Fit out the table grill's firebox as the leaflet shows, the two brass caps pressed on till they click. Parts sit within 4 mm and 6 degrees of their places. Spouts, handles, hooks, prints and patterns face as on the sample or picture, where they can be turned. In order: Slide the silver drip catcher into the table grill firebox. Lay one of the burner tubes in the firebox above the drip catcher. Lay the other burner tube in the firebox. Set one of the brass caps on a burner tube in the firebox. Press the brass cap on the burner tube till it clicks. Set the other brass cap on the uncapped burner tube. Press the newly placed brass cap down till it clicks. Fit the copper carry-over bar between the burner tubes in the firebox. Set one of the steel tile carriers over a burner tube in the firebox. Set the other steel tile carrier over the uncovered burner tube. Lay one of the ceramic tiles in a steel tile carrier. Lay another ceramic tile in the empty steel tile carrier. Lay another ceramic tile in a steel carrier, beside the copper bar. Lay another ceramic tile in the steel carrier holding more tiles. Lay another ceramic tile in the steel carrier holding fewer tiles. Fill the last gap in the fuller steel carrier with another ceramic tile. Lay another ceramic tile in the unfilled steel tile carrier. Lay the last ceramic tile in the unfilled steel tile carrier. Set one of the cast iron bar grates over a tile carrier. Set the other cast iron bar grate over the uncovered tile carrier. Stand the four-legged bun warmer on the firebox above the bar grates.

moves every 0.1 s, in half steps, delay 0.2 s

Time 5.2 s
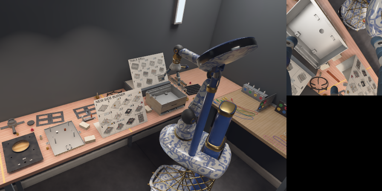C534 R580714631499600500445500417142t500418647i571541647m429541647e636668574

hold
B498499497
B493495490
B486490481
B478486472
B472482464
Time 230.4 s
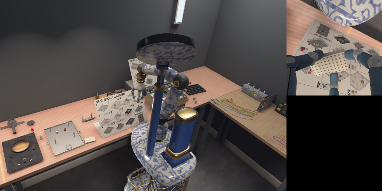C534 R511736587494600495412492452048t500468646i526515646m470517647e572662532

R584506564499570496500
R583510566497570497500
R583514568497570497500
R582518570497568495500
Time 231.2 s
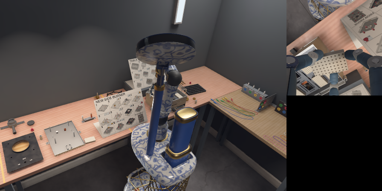C534 R549739616493600497418496556048t500468646i526515646m470516647e560659539

R581534574494568498500
R580534576494568500500
R582534576494568500500
R581534574496568501500
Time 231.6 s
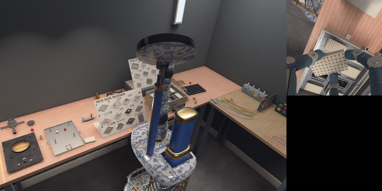C534 R566746632491599495455500590048t500468646i526515646m470516647e550659560

R578532569496564501500
R572530562497558501500
R557524551499546502500
R539518534499532502500
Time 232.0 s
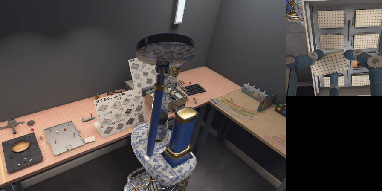C534 R583752647487599495503505600048t500468646i526515646m470516647e548668584

R520510515500518500500
R507504504i493497498
hold
hold
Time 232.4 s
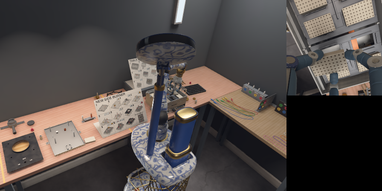C534 R591756655484599498528507596048t500468646i526515646m470516647e551674595

R500516500501496498500
R498534499501494498500
R497548501503492499500
R499554502503492499500
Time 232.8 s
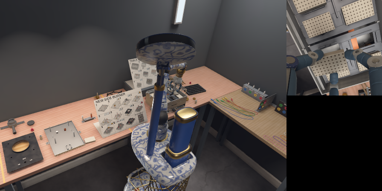C534 R592758655485599498527506596048t500468646i526515646m470516647e551674595

R500546500501494498500
R498532499
R501516498503498497500
R505504497506500496500
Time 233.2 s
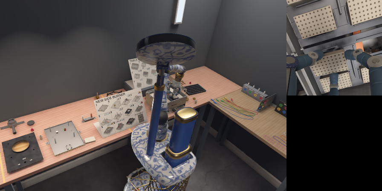C534 R591768655486599498522505597048t500468646i526515646m470516647e551676598

R505498497504500495500
hold
R499500502m512492496
hold
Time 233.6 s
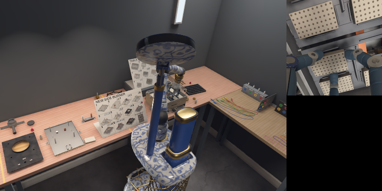C534 R592770655488599500522502598048t500468646i526515646m470516647e551676597

Rt500506498i494498498m509494497
Rt500502499i498499499m503498499
Rt500499500i501500500m499500500
Rt500499500i501501500m499500500
Rt500498500i502501500m499501500
Rt500498500i502502500m498501500
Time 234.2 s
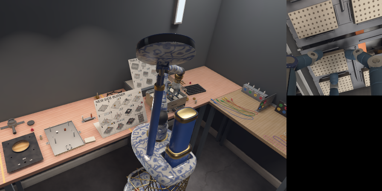C534 R592771655489599500522502598050t500467646i527515646m469517647e551676597

Rt500498500i502502500
Ri503502500m499501500
R501496498
R503478499
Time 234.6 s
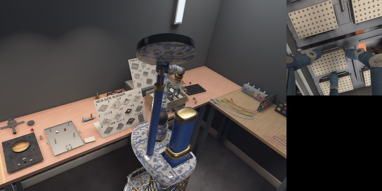C534 R592771655489599500522502598055t500465646i529517647m468518647e551676597

R503456497m501500500
R492434487500494500500
R475426473500488500500t500499500e483468452
R448444453501480498500
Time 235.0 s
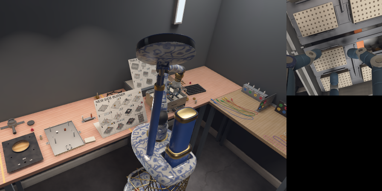C534 R592766655489599501521502598057t500464646i532518647m468518647e551674595

R424470438501472498500
R414484429501470498500
R414488429501468498500
R414488429501468498500
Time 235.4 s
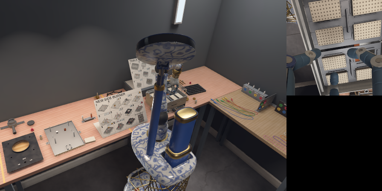C534 R582754646490600500507500600057t500463646i532518647m468518647e547666580

R412486428501468498500
R412486428501468498500
R414488429501468498500
R414488429500470500500
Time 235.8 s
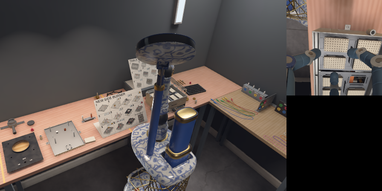C534 R563751630492600500484499599057t500463646i532518647m468518647e551659556

R412488428500470500500
R412490430500468500500
R412492430500468500500
R412492430500468500500
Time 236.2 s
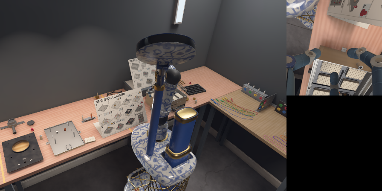C534 R544749615494600500462498593057t500463646i532518647m468518647e561659539

R412494430500468500500
R409496431500468500500
R409498431499468502500
R409500431499468502500
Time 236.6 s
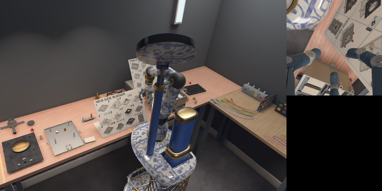C534 R526747600495600500441497581057t500463646i532518647m468518647e567661532

R409500433500468500500
R406502434500468500500
R406504434499470502500
R406506434497470501500
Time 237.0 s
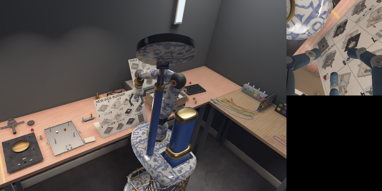C534 R506747585496600500424497565057t500463646i532518647m468518647e567660533

R406508434497468501500
R406510434500468500500
R406510434500468500500
R406510434497468501500
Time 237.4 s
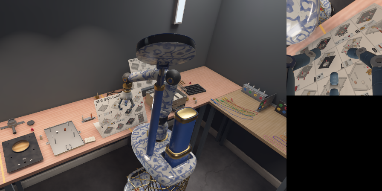C534 R489748573497600499412498548057t500463646i532518647m468518647e558658540

R406510434497468501500
R406510434500468500500
R404510434500468500500
R404510434499470502500
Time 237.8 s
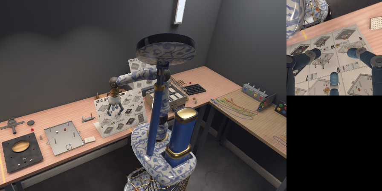C534 R466750558499600499403499524057t500463646i532518647m468518647e543658546

R406510434499470502500
R411510438500470500500
R418510443500472500500
R435508455499478502500
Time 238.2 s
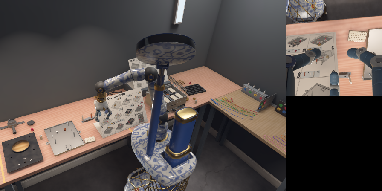C534 R446752544500600500400500501057t500463646i532518647m468518647e523663550

R456506468499486502500e459522490
R478504484499492502500e480510491
hold
R500500500
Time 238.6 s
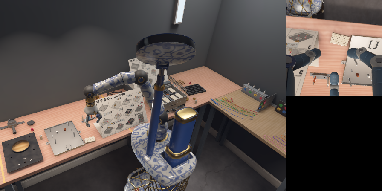C534 R432753534500600500401500485057t500463646i532518647m468518647e509669549

hold
R500502500t500497500i503502500m497502500
R500520500t500496500
R500542500
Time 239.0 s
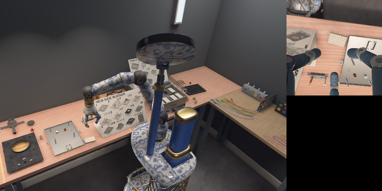C534 R431754534500600500401500483057t500463646i532518647m468518647e509669549

R501568498
R501588498
R501600498498500499500
R501602498
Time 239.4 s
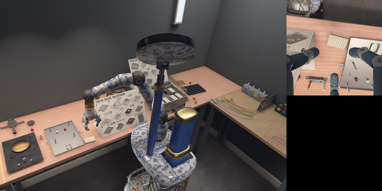C534 R431762533500600500401500483064t500460646i534520647m466520647e506671549

R501592498
R501578498
R501558498
R500540500
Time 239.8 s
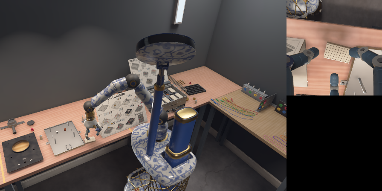C534 R431782533501600500401500483064t500459646i534520647m466520647e498677549

R502520501
R502506501
hold
hold
